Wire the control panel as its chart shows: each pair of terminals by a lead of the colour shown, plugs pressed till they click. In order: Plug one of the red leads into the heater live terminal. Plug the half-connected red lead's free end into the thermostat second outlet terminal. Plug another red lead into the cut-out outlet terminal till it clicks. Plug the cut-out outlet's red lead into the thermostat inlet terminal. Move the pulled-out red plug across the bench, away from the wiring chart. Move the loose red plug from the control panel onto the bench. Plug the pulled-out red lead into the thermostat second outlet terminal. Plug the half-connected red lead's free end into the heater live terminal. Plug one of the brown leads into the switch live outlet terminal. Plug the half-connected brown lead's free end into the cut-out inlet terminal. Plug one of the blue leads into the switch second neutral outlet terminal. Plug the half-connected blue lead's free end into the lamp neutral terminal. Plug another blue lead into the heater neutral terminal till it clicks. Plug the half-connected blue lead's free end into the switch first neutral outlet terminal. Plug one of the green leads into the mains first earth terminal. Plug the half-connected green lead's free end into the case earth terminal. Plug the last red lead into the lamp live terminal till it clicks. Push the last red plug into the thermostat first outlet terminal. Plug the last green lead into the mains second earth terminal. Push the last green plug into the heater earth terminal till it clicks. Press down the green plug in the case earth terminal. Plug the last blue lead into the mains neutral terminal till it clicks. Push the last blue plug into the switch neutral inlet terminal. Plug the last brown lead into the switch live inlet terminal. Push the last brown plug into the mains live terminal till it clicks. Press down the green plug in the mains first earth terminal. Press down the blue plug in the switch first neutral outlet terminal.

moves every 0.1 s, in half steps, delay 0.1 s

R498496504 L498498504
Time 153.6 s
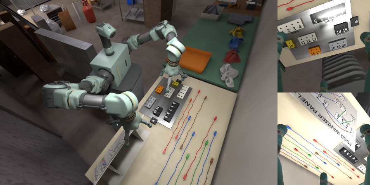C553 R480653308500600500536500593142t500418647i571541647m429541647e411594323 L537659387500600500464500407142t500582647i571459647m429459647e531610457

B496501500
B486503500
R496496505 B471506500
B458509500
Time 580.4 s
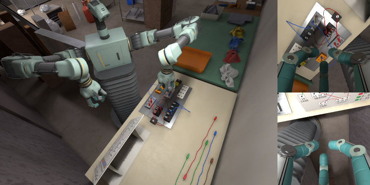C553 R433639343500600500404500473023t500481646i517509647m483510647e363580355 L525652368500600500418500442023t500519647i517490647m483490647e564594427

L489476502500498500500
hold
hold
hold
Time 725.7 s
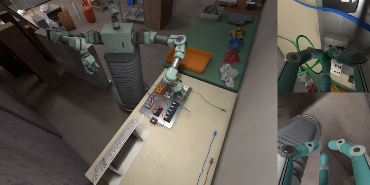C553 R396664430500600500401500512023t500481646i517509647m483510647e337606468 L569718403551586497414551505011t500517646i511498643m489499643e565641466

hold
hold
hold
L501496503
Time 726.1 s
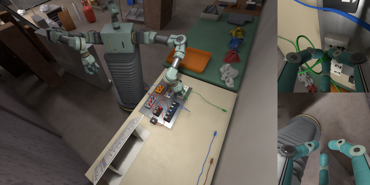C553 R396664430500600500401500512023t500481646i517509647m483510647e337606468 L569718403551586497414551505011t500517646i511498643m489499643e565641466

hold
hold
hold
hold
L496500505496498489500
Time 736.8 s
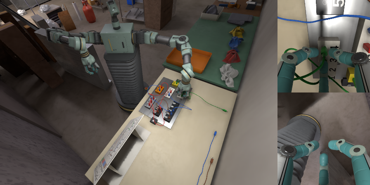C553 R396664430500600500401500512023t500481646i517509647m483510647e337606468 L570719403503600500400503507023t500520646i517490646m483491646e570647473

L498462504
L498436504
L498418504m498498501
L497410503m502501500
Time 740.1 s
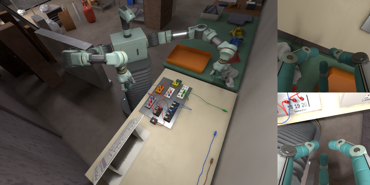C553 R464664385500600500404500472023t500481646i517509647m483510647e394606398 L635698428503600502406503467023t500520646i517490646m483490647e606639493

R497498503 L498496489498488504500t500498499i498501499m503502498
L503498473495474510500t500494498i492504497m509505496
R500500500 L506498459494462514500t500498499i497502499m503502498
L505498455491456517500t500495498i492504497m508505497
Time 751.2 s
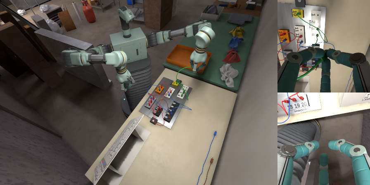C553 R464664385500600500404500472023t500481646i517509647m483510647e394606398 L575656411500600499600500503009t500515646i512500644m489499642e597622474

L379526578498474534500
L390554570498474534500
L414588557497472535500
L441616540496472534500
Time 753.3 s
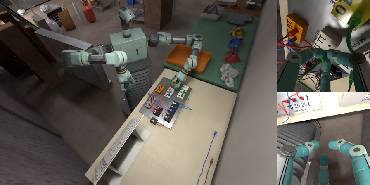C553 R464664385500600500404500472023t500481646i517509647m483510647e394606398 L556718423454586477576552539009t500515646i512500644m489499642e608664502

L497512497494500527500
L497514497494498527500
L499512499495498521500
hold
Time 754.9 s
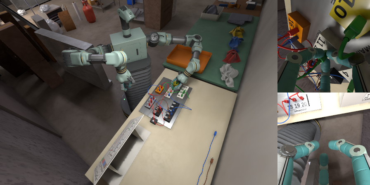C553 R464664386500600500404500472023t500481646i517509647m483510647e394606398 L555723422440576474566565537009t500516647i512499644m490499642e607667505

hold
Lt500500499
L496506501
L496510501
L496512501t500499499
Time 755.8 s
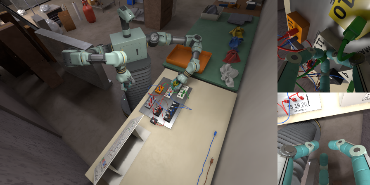C553 R464664386500600500404500472023t500481646i517509647m483510647e394606398 L555723422440576474566565537009t500515646i512498644m490497642e607667504

Lt500499500
hold
hold
Lt500504503
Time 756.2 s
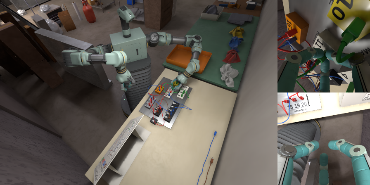C553 R464664386500600500404500472023t500481646i517509647m483510647e394606398 L555724422440576474566565537008t500513645i512498644m490497642e607667504

Lt500506504
Lt500508504
Lt500510505
Lt500508500i503494502m493492504
L496504501t500510501i509490504m490490506
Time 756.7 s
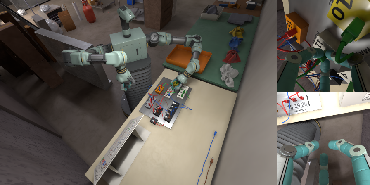C553 R464664386500600500404500472023t500481646i517509647m483510647e394606398 L555724422440576474566565537008t500513646i512498644m490497642e607667504

L494500503500502497500t500512501i510489504m489489506
L493490501506502486500t500513503i507491502m494495502
L493484501510502472500t500514504i501498500m499500500
L492482500516500461500t500513504i498501499m502502499
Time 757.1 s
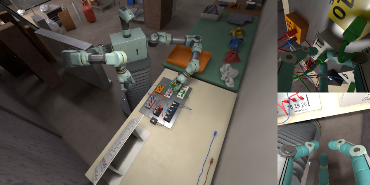C553 R464665385500600500404500472023t500481646i517509647m483510647e394606398 L555724422442578476569562538028t500518644i521487647m480487648e607667503

L493480498518500454500m502502499e499486439
L493478498519500453500t500508503i498502500e496482428
L492476497519500453500t500504502i499501500
L492476497518500454500t500496500
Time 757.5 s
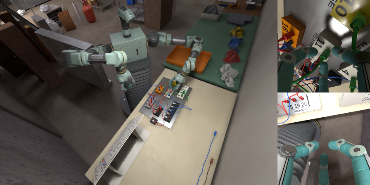C553 R464664385500600500404500472023t500481646i517509647m483510647e394606398 L554721422462591484581541542032t500529648i519489647m482489647e607664493

L492476497518500454500t500492499
L493476495518502454500t500493498
L492476497516502455500
L493482498513502467500
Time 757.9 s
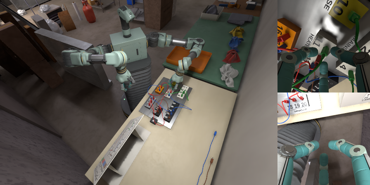C553 R464664385500600500404500472023t500481646i517509647m483510647e394606398 L554718421485599494588516545027t500522647i518489647m482489647e604661480

hold
hold
L499496501
hold
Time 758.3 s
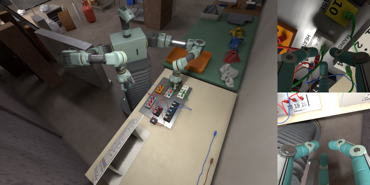C553 R464665385500600500404500472023t500481646i517509647m483510647e394606398 L554717421497600498589504545027t500521646i518489647m482489647e603659475

hold
L496504501t500492500i495503500m507504500
L494508500t500490500m509505500
L494510500t500495500i495503500m505503500
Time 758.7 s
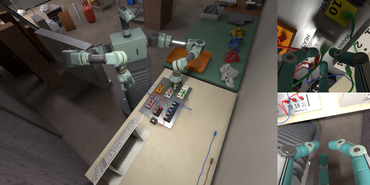C553 R464664385500600500404500472023t500481646i517509647m483510647e394606398 L554718421497600498589504544017t500515647i515491647m486492647e603659474

Lt500496500i495503500m504503500
Lt500498499i497502498m503502498
Lt500491496i489506494m512507494
L500498506t500497499i495503498m505502498
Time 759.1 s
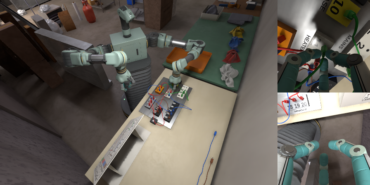C553 R464664385500600500404500472023t500481646i517509647m483510647e394606398 L554719421497600498589504544004t500510645i510494645m492496645e603660474

L501498507t500493496i489506494m510505494
Lt500488493i483510489m515509489
L501500504t500489494i485509490m515508490
Lt500490495i486508491m513507491
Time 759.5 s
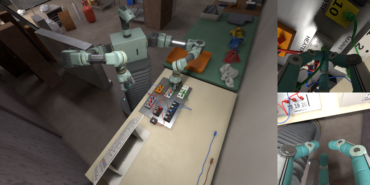C553 R464664385500600500404500472023t500481646i517509647m483510647e394606398 L554719421497600498589504544001t500509645i508495645m493497644e603660475

Li486508492m513507492
Lt500491495i487508492
Lm512506492
Lt500492496i488507493m511506493
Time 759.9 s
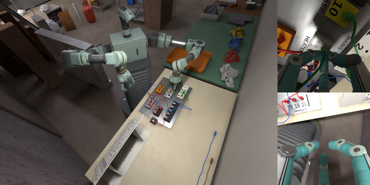C553 R464664385500600500404500472023t500481646i517509647m483510647e394606398 L554719422497600498589504544001t500509645i508495645m493497644e603660475

hold
Li489506494m510505494
Lt500493496
L497500500i490506494
Lt500494497m509505495
L496504501
L497508503
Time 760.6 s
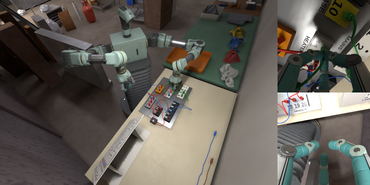C553 R464664385500600500404500472023t500481646i517509647m483510647e394606398 L554719421497600498589504545001t500509645i508495645m493497645e603660475

L497512503
L499516501
L499518501
L499520501
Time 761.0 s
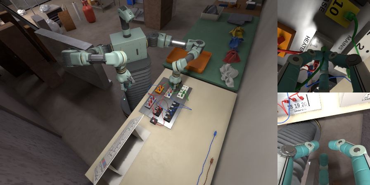C553 R464664386500600500404500472023t500481646i517509647m483510647e394606398 L554719421497600498589504545001t500509645i508495645m493497644e603660475

Lt500493497i489506494m510505494
L500514503t500492496i488507493m512506493
L500510503t500490495i486508492m513506492
L500504503m513507492
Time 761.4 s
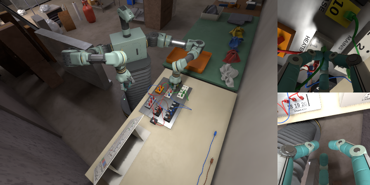C553 R463664386500600500404500472023t500481646i517509647m483510647e394606397 L554719421497600498589504545000t500509644i508495644m494497644e603661475

L498498504m514507492
L498496504i486509491
hold
hold
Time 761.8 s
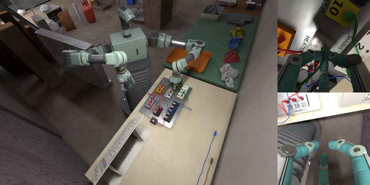C553 R464665385500600500404500472023t500481646i517509647m483510647e394606397 L554719421497600498590504544000t500509645i508495644m494497644e603660475

Lt500491495i487508492m512506492
Lt500492496i488507493m511506493
Li489507493
Lt500493496i489507494m510505494
L499496501t500497498i494504496m505502496
L499492501t500505500i503499500m496497500
L499482501t500511502i510495502m489493502
L499466501t500512502i511494502m488492503
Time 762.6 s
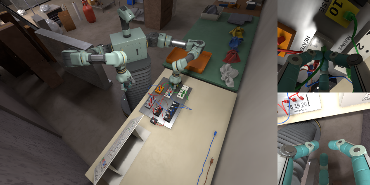C553 R464664385500600500404500472023t500481646i517509647m483510647e394606398 L554718421497600498589504545009t500514645i511494645m490495644e603660475

L499442501m491494502
L500424503499506499500t500503501i504498501
L502420509500518500500i501500500m499499500
L508426515500532500500t500499500
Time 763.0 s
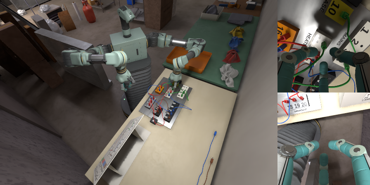C553 R464664385500600500404500472023t500481646i517509647m483510647e394606398 L554709422497600498591504542027t500522647i519489647m481489647e603655475

L516444529500542500500
L525462539500546500500
L530478551500548500500
L533488554500548500500
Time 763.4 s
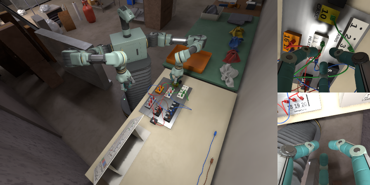C553 R464664385500600500404500472023t500481646i517509647m483510647e394606398 L558702427496600499598504520026t500521647i519490647m482489647e605651481

L534494555500548500500
L534500555500548500500
L531508553500548500500
L527516548501546499500
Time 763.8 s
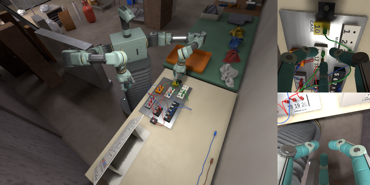C553 R464664386500600500404500472023t500481646i517509647m483510647e394606398 L563701434496600499600504497026t500521647i519490647m482489647e607650489

L520524534501534499500
L509530519501522499500
L502536509
L498540504
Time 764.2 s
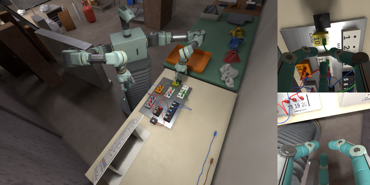C553 R464664386500600500404500472023t500481646i517509647m483510647e394606398 L566706439496600501598504479026t500521647i519490647m482489647e608651496

L499544501500502500500
L499546501
L499544501
L497538503e501508499
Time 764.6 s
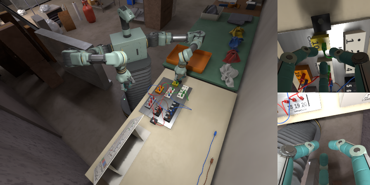C553 R464664385500600500404500472023t500481646i517509647m483510647e394606398 L566713439496600501597504477026t500521647i519490647m482489647e608654497

L497524503
hold
hold
hold
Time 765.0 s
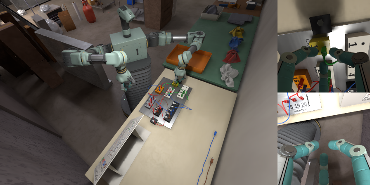C553 R464664385500600500404500472023t500481646i517509647m483510647e394606397 L566717439496600501597504477026t500521647i519490647m482489647e608655497

hold
L496502498t500494500i492504500m507504500
L496506496i491505500m509505500
L495506494t500494500i495502500m504503500
Lt500495500i496502500m505503500
Lt500493497i491505496m508505496
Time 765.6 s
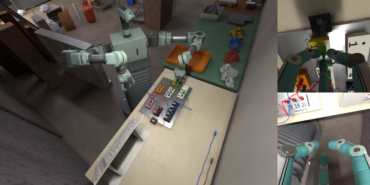C553 R464664385500600500404500472023t500481646i517509647m483510647e394606397 L566718439496600501597504477012t500514647i512493647m488493647e608655496

L497498503t500497500i498501500m502501500
Lt500494497i493504496m507504496
L498498504t500501501i499500500m499499501
Lt500498499i495503498m504502498
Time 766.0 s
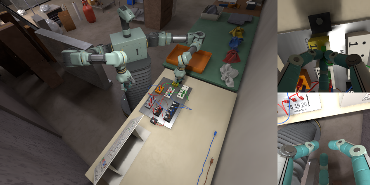C553 R464664385500600500404500472023t500481646i517509647m483510647e394606397 L566718439496600501597504477004t500510646i508495646m492495646e608655496

L497500503t500496498i493504497m506503497
Lt500497498i494503497m505503497
L499500501t500498499i496502498m504502498
Lt500499500i497501499m502501499
Li498501499
hold
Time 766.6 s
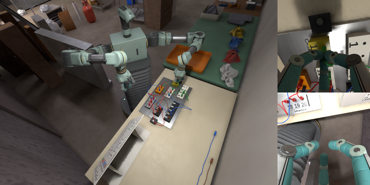C553 R464664385500600500404500472023t500481646i517509647m483510647e394606397 L566719439496600501597504477003t500510646i508496646m492495646e608655496

Lt500499500m502500500
Lt500501500i499501499m501500500
L498498504i499500500
L498502504
L498504504
L497508503t500499500
L497512503i498501500
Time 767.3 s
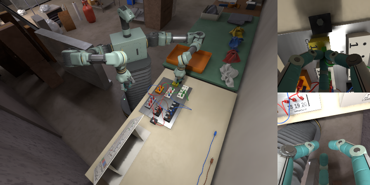C553 R464664385500600500404500472023t500481646i517509647m483510647e394606397 L566719439496600501597504477004t500511646i508496646m491495646e608655496

L497516500i498501499m502501499
L499520499i499501500
L501522499m502500500
L501522499
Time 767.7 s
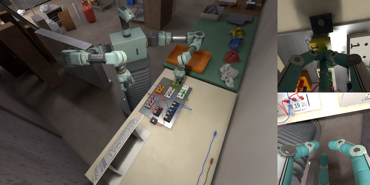C553 R463664386500600500404500472023t500481646i517509647m483510647e394606397 L565719439496600501597504477003t500511646i507497644m491496646e608656496

L501516499t500497498i498501500m504502498
L501510499t500497499i497501500
L501502499m505502498
L500498500t500494497i494503498m508504496
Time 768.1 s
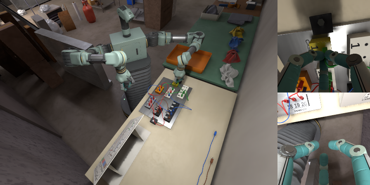C553 R463664386500600500404500472023t500481646i517509647m483510647e394606397 L565720439496600501597504477002t500511646i506497644m491495646e608656496

L500496500t500494497
Lt500495498m507504496
Lt500496499i495503499m506504497
Lt500497499i496503499m505504498
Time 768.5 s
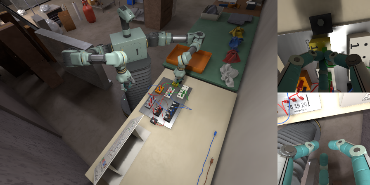C553 R464665385500600500404500472023t500481646i517509647m483510647e394606397 L566719439496600501597504477002t500510646i506496645m492495646e608655496

Lt500498499i497502499m504503498
Li498501499m503502498
L499498499t500498499i499501500m503502498
L499496499t500501499i501499500m500501499
L499492499t500506500i507497501m496498500
L500480500t500508500i510495501m492496500
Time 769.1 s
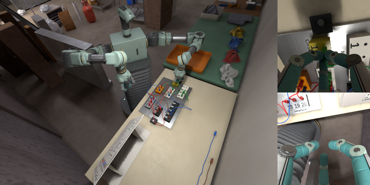C553 R464664385500600500404500472023t500481646i517509647m483510647e394606397 L566719439496600501597504477006t500512646i508495646m490494646e608655496

L499464501t500508501i509495501
L499440501
L497418503t500502500
L499396501
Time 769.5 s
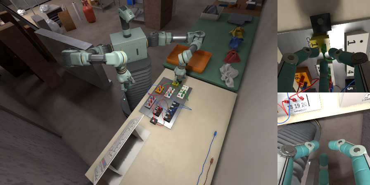C553 R464664385500600500404500472023t500481646i517509647m483510647e394606397 L566713439496600501597504477022t500520647i516491647m484491646e608654497

L499380501
L496376501
L496378501500500500500
L496392501
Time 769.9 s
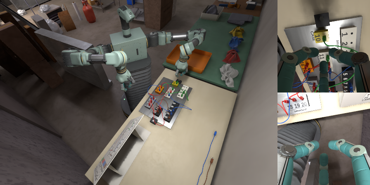C553 R464664385500600500404500472023t500481646i517509647m483510647e394606397 L566693439496600500597504477023t500520646i517490647m483490647e608647496

L497408503
L497430503
L497448503e496472493
L497468503
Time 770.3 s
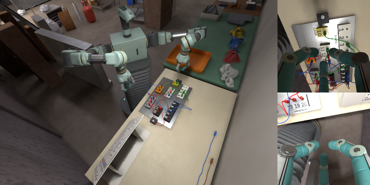C553 R464664385500600500404500472023t500481646i517509647m483510647e394606397 L566682439496600500597504477023t500520646i517490647m483490647e607642494

hold
hold
hold
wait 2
B501499499
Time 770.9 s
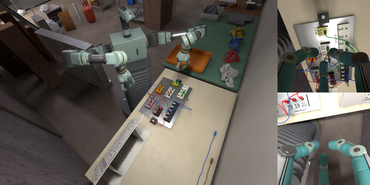C553 R464664385500600500404500472023t500481646i517509647m483510647e394606398 L566679439496600501597504477023t500520646i517490647m483490647e607640494

B505492490
B513480474
L490496495 B521466457
B526458447
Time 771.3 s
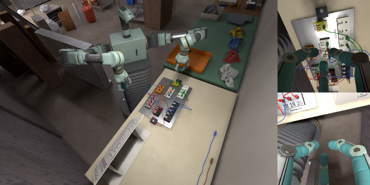C553 R456664383499600499403499476023t500481646i517509647m483510647e388606397 L561679432495600500596504473023t500520646i517490647m483490647e604640486

B527456445
B524462452
B517474466
B508488483
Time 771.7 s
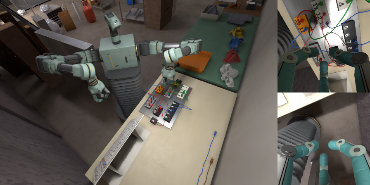C553 R422666367501600501400501491023t500481646i517509647m483510647e360606394 L532679400497600502591503459023t500520646i517490647m483490647e587640451

B509496489
B518497481
B531493467
B541489457
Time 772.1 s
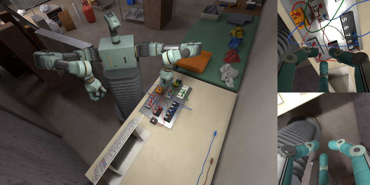C553 R417663366499600499400499497023t500481646i517509647m483510647e351606392 L529679392495600500588504453023t500520646i517490647m483490647e580640432

B546486454
B544487455
B536489462
B525493473
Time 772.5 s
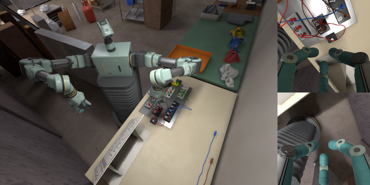C553 R395666347501600501401501510023t500481646i517509647m483510647e336606387 L509680359497600503582504443023t500520646i517490647m483490647e569640397

B511497487
hold
hold
hold
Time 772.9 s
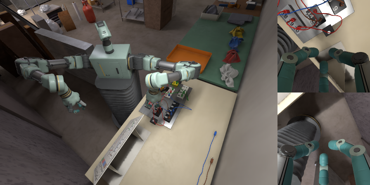C553 R393664349500600500401500512023t500481646i517509647m483510647e333606387 L508679358497600502581504441023t500520646i517490647m483490647e567640392

hold
hold
hold
hold
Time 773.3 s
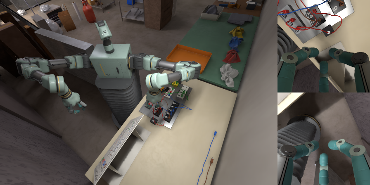C553 R393665347500600500401500512023t500481646i517509647m483510647e333606386 L507679357497600502580504441023t500520646i517490647m483490647e567640391

hold
hold
hold
hold
